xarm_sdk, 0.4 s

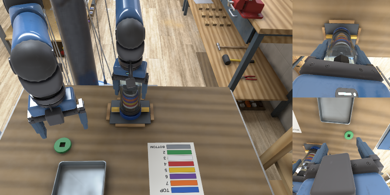R 599 -324 174, 0 0 -100, -34 -94 0, 94. L 562 -86 129, 0 0 -100, -71 -71 0, 81. Base. Camera 950 -356 653, -49 43 -76, 61 79 6
right.set_servo_cartesian([599.2, -323.7, 173.9, -179.8, -0.1, -20.1])
right.set_gripper_position(850)
left.set_servo_cartesian([562.4, -86.0, 129.1, -179.8, 0.0, -45.1])
left.set_gripper_position(730)
base.move(0.0, 0.0, 0.0)

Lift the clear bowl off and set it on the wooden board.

right.set_servo_cartesian([598.8, -323.4, 174.2, -179.8, -0.1, -20.1])
left.set_servo_cartesian([561.5, -85.6, 129.5, -179.8, 0.0, -42.6])
left.set_gripper_position(746)
